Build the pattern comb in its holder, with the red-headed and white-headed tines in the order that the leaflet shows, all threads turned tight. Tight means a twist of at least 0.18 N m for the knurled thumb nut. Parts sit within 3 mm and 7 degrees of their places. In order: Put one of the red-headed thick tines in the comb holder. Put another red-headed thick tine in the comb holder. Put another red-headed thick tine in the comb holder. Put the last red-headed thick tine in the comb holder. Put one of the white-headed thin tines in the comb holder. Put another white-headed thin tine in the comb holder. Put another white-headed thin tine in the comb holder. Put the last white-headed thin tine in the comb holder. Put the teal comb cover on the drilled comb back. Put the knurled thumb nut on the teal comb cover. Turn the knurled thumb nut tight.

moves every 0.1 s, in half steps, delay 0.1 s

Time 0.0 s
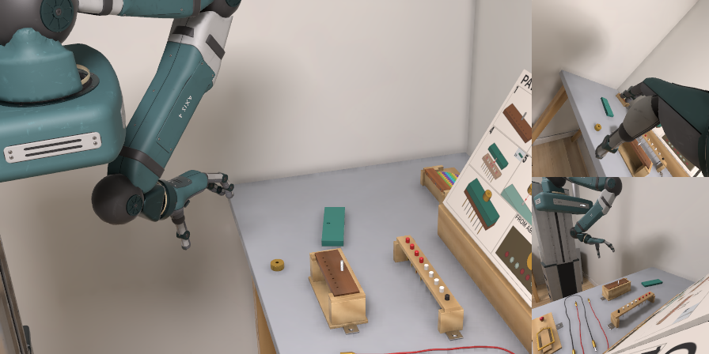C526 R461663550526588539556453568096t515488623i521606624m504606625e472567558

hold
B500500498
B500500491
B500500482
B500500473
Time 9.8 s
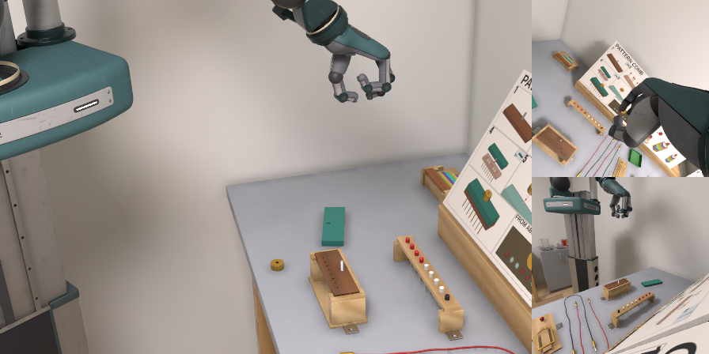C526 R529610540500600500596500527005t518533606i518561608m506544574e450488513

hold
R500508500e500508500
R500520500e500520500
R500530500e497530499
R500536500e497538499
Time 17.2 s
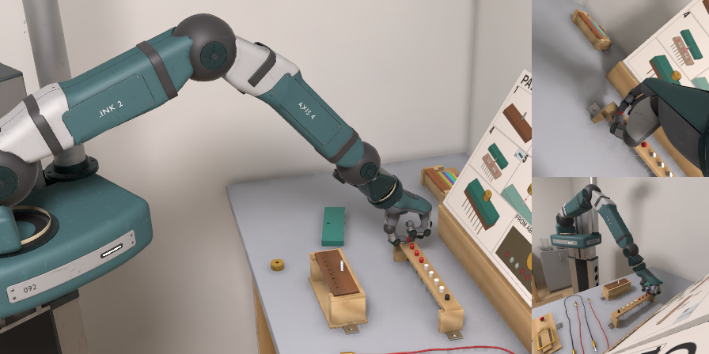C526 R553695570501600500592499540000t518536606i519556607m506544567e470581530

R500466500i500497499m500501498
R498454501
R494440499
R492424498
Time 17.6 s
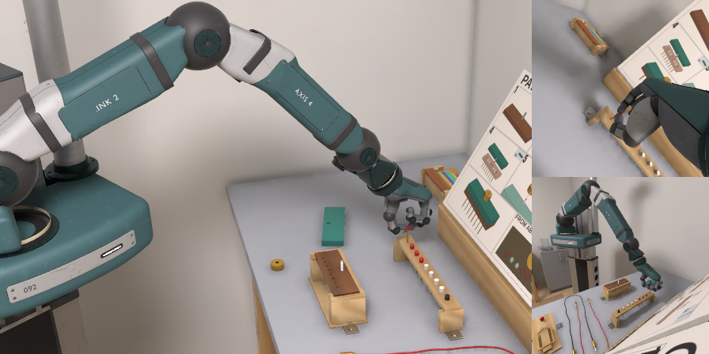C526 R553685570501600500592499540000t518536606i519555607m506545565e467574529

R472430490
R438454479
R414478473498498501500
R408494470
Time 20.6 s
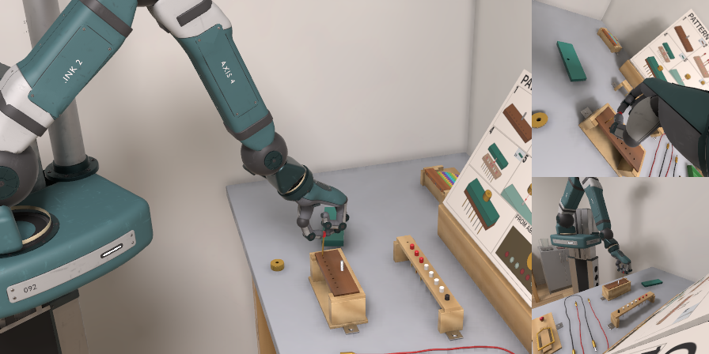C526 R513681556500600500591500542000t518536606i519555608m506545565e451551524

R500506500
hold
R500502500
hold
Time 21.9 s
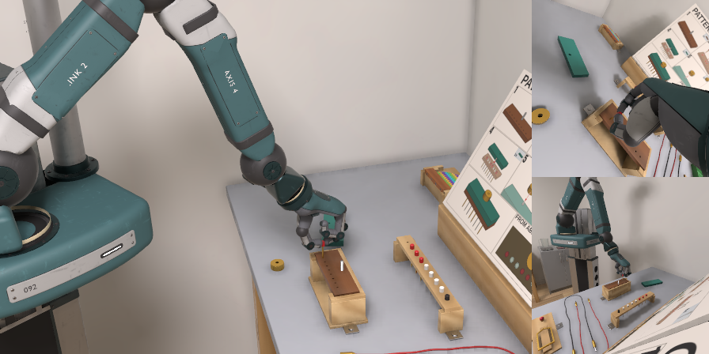C526 R513687556500600500591500542000t518537606i519555608m506545563e454554525

R499522498
R500520500
R500518500
hold
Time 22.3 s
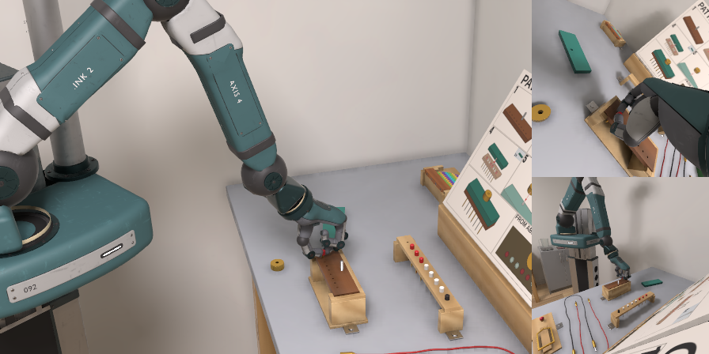C526 R513692555500600500591500542000t518537606i519555608m506545563e457557526

R500502500
hold
hold
Rt500502499i500498499
Rt500501500i500499500
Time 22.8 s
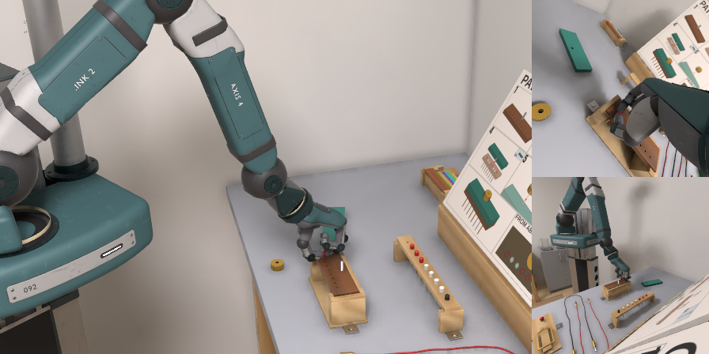C526 R513692555500600500591500542000t518536606i519555608m506545563e457558526

Rt500498500i500502500
Rt500495502i500504500
Rt500496500
Ri499504500m500500501
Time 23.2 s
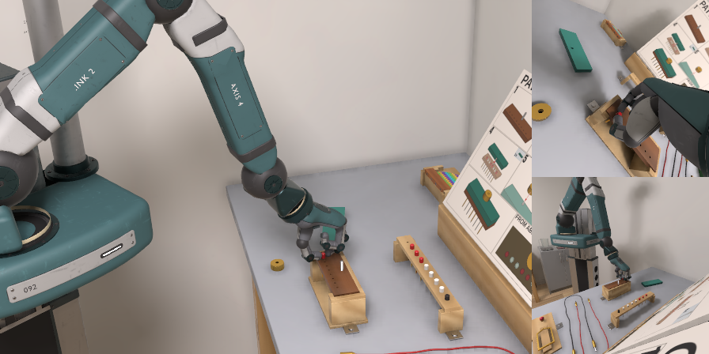C526 R513692555500600500591500542005t518532607i519559608m506545563e457558526

Rt500500499m500499504
Rm500499507
Rm500499507
R500498500m500500506
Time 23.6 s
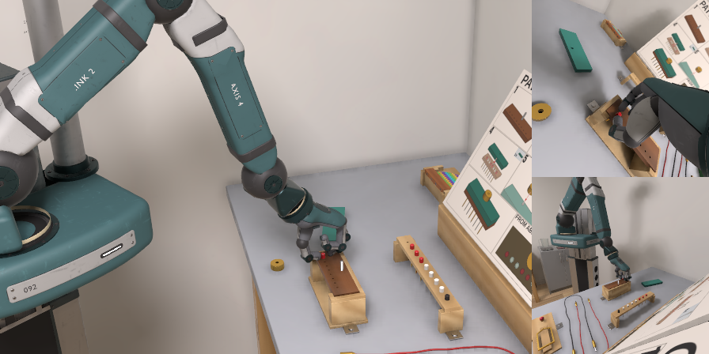C526 R513692555500600500591500542005t517533607i518561608m506543570e457558526

R499488498m500500504
R499470498
R511458502
R534458508500502500500
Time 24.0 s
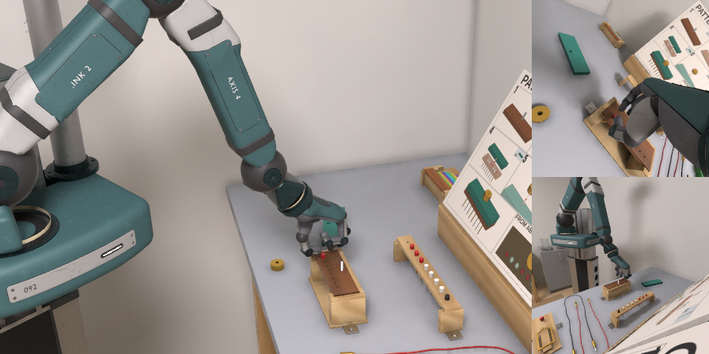C526 R514685556500600500591500541005t517533607i518561608m506543573e454554525

R561472512m500500501
R582490518500504500500
R593504520500504500500
R595508520500504500500
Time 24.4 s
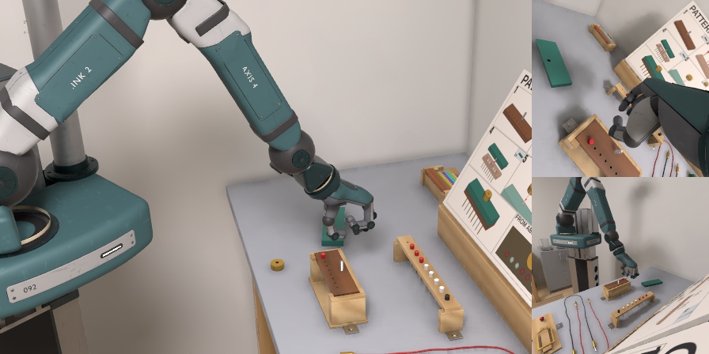C526 R530683559500600500592500539005t517532607i518561608m506543574e458558525

R594508519
R592508518502504499500
R580518516
R560534510
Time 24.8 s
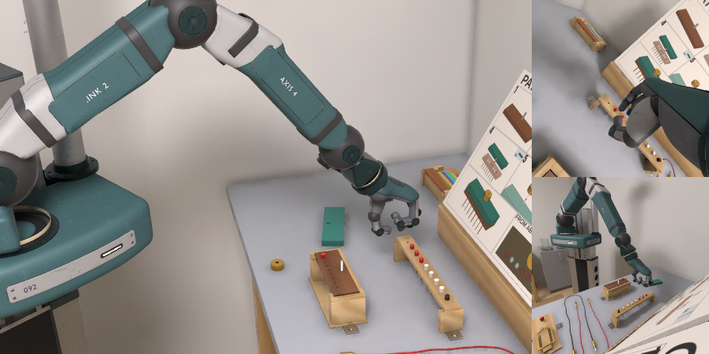C526 R551687564499600500593501537005t517532607i518561608m506543574e466571526

R535540505501500497500
R513536501
R502530499
R500522500
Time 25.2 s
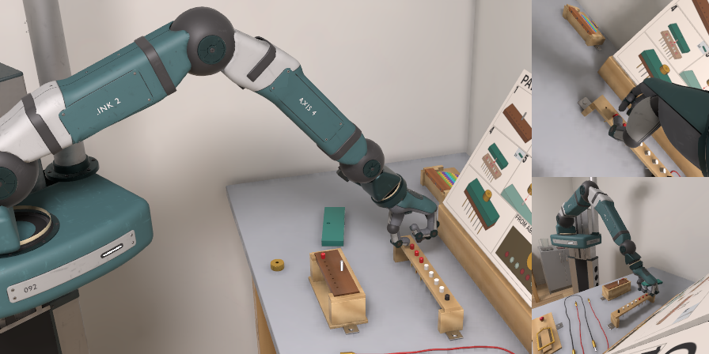C526 R554693564500600500593500537005t517532607i518561608m506543574e470579527

R500514500
hold
R497504499
hold
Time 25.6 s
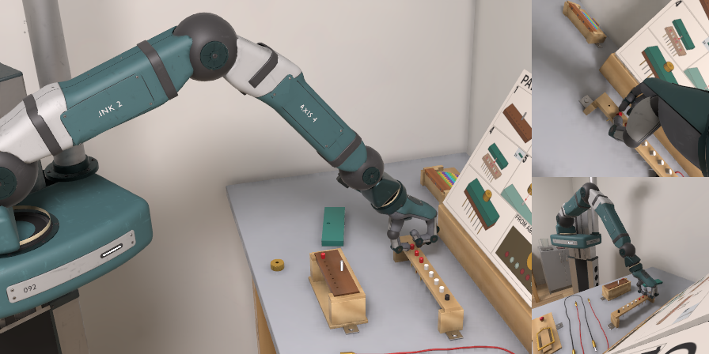C526 R554695564501600500593499536004t517533606i518561608m506543574e470580527

hold
hold
Rt500505500i500495500
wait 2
Ri500496500
Rt500498499i500499499
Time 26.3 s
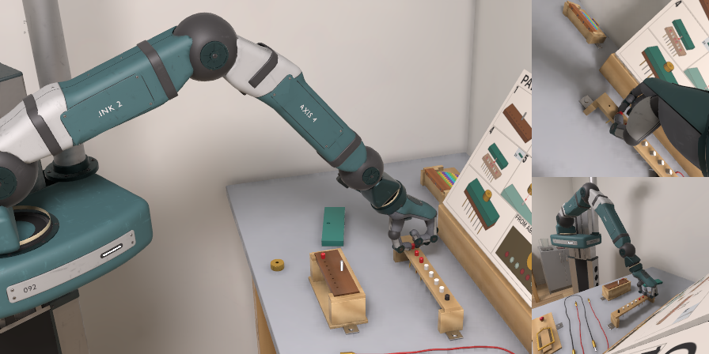C526 R554695564501600500593499537000t517537607i518557608m506543574e470580527

Rt501500498i501498498m500500497
hold
Rt500502499i500498500m500500497
Rm500500497
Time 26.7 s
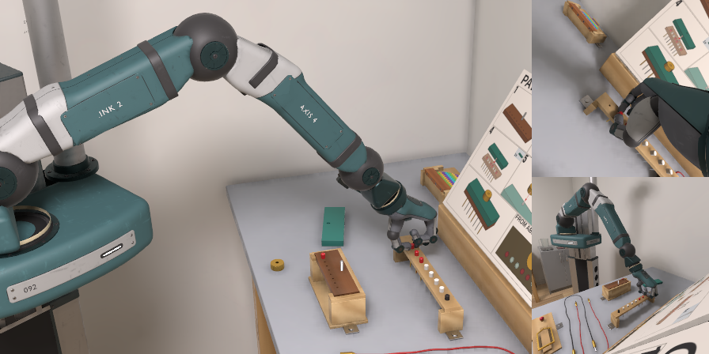C526 R554695564501600500593499537000t518536605i519556606m507543572e470580527

R500498500m500500497
R499492498t500502499i500498500m500500497
R499480498m500500497
R500464500t500503499m500500497
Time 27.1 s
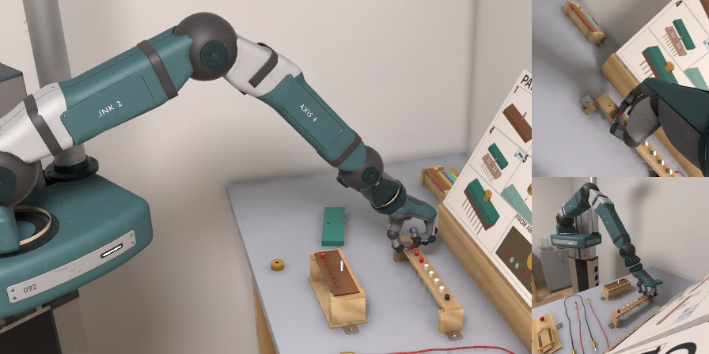C526 R554694564501600500593499537000t518536605i519555607m507543568e470579527

R500452500i500497499
R496438498m500501498
R491422494i500498500
R484434491t500502502i500498501m500500509
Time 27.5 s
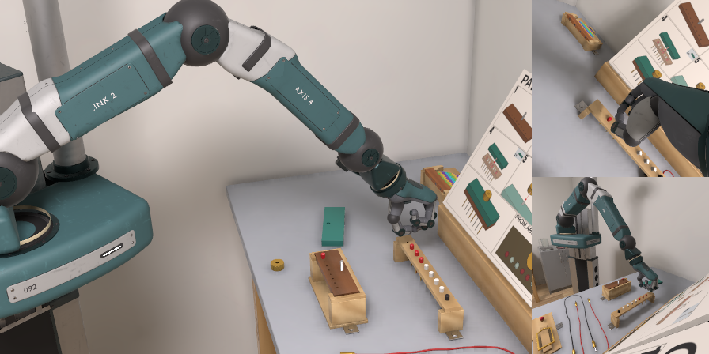C526 R553680564501600500593499537000t518539604i519553606m507544565e466569525

R488468493t500503502
hold
Rt500499500i500499500
R501506502t500500499
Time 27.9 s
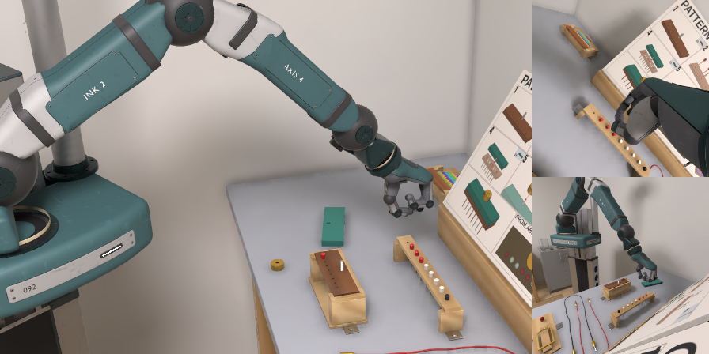C526 R552676563501600500593499537000t517540607i519552608m507543574e464566525

R504524502t500498500i500502500
R511544505t500495500i499507500
R513562506t500494500i499508500
R511566505
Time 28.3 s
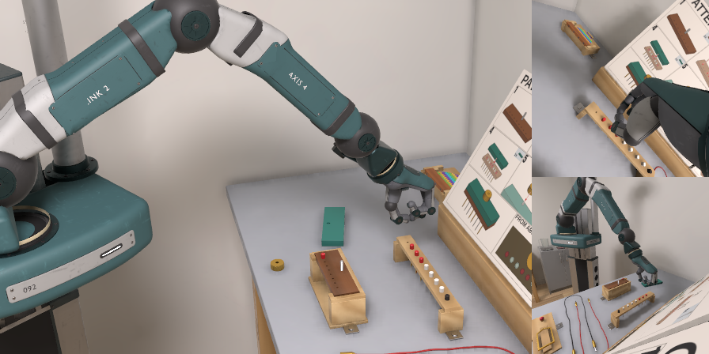C526 R554683564500600500593500537000t517536606i519556608m507544574e467573526

R504554502500500500500
R500538500
R499528498i500501500
R500520500
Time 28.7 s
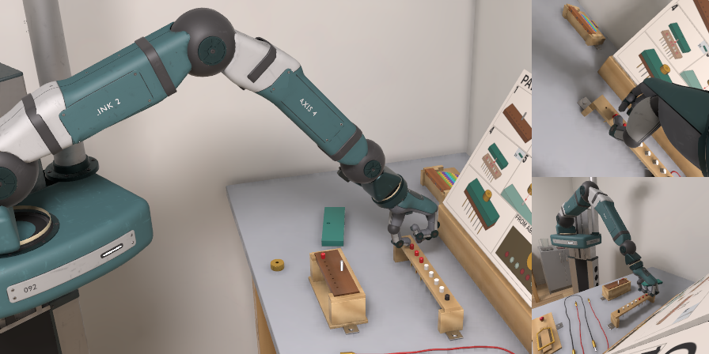C526 R554694564500600500593500537004t517533606i518561608m507544574e470580527

hold
hold
hold
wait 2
Rt500505500i500496501
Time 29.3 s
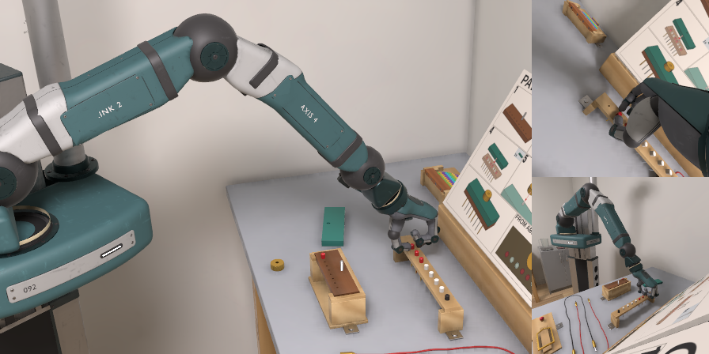C526 R555695564500600500593500536004t517533606i518560607m507544574e471581527

hold
Ri500496500
Rt501498500i501495500
hold
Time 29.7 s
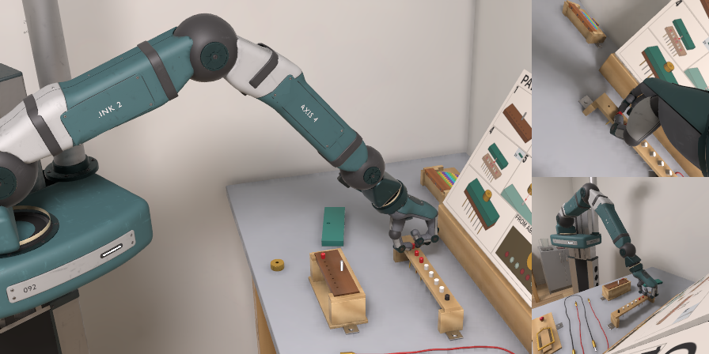C526 R555695564501600500593499537000t517536606i519556608m507544574e471581527

Rt501500499i500499500
Rt500504498i500500499m500500497
hold
Rt500504499i500498500m500500497
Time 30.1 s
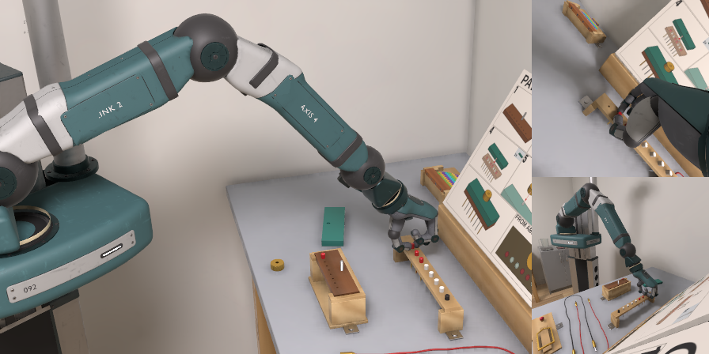C526 R555695564501600500593500537000t518535606i519555607m507544573e471581527

Rm500500497
Rm500500497
Rm500500497
R498498497m500500497
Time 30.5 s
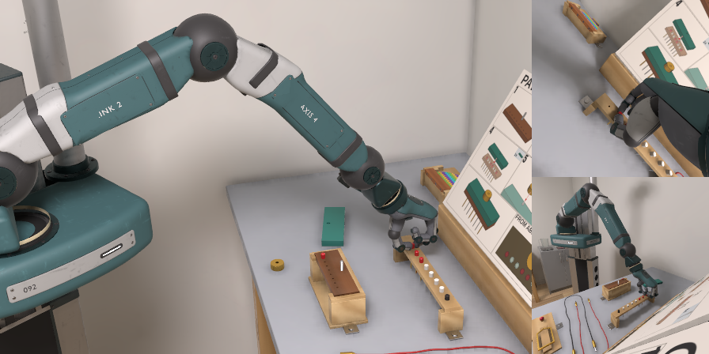C526 R555695564501600500593499537000t517536606i519555607m507544568e471581527

R498486497
R499472498i501497499m500500497
R500454500
R497440499
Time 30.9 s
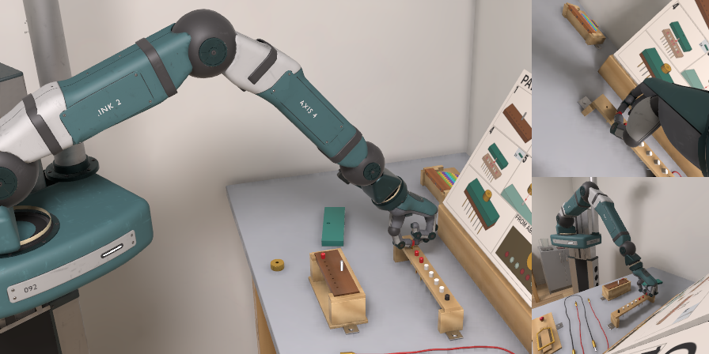C526 R554691564500600500593500537000t517536606i519555608m507544565e469576527

R492426496
R478424488
R448446472501502502500
R423474460
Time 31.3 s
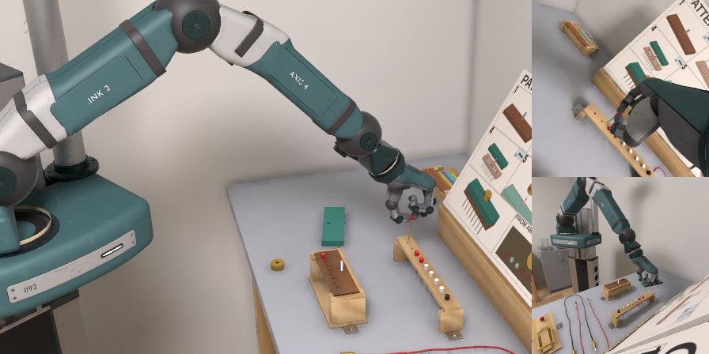C526 R549675561500600500593500536000t517536606i519555608m507544565e462563524

R412492455498502501500
R408500453498502501500
R410504452
R414504454499502503500
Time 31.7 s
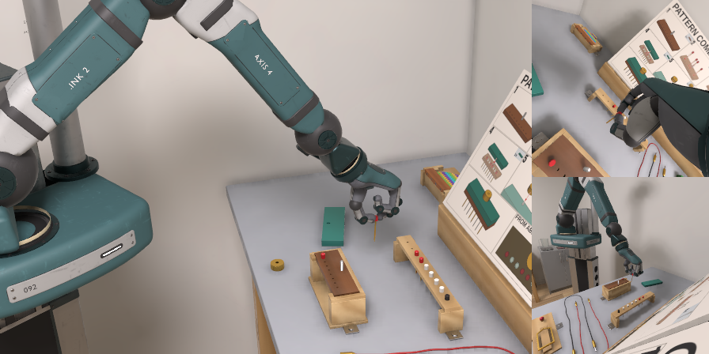C526 R529674551501600500594499535000t517536606i519555608m507544565e453551519

R424502459499504503500
R439502466
R457502478
R474502486
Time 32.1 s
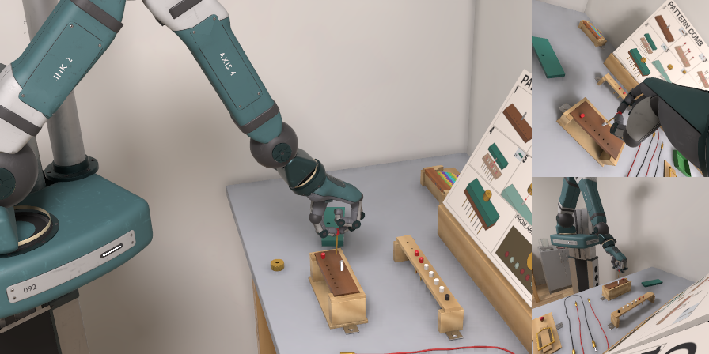C526 R516674545500600500594500533000t517536606i519555608m507544565e448545517

R488502493
hold
R500500500
hold
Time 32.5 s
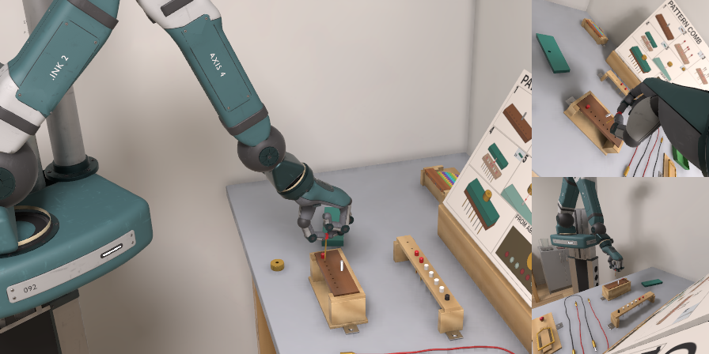C526 R514675543500600500594500533000t517536606i519555608m507544565e447545516

hold
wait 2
R494510513500498500500
R491518523500494500500
R497520517
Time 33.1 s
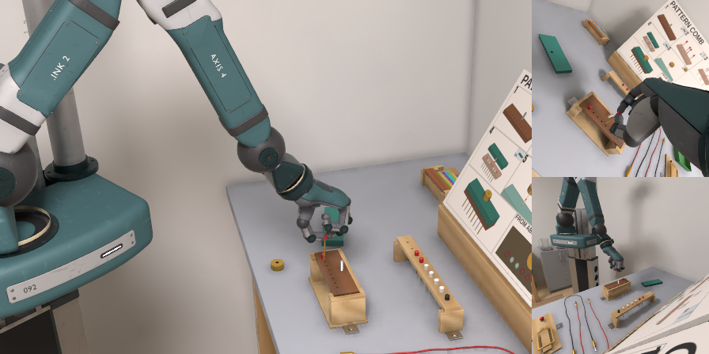C526 R513677546500600500594501535000t517536606i519555608m507544565e448546518

R505516504502500499500
R506514498
R506512498
R506510498500500500500
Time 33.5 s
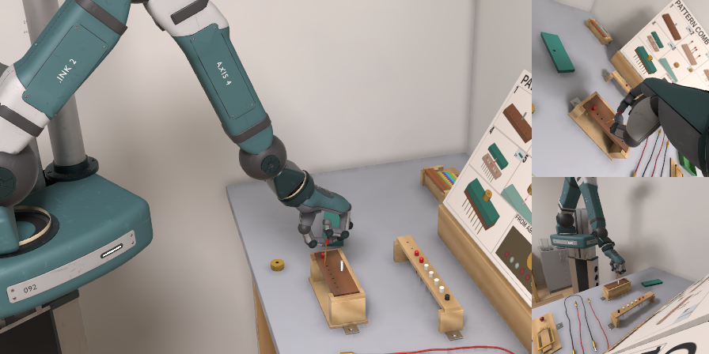C526 R514680546500600500594500535000t517536606i519555608m507544565e451549519

R506508498
R505506497
R503504498500502500500
R502504499
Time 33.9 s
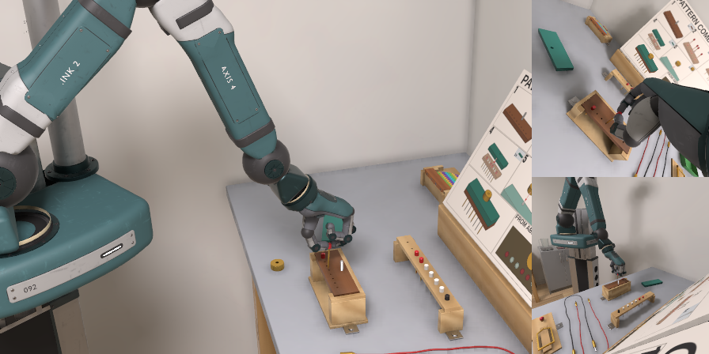C526 R515681546500600500594500534000t517536606i519555608m507544565e452550519

R500504500
R500506500
hold
R499502498t501504499i500496498m500501500
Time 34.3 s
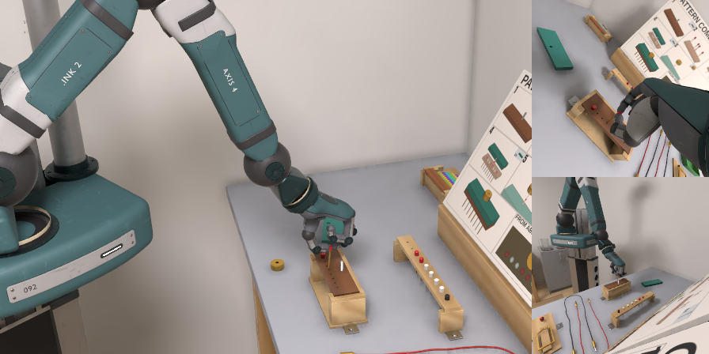C526 R515682546500600500594500534000t517536606i519555608m507544565e453551519

hold
hold
hold
R496500498t501505498m500500499
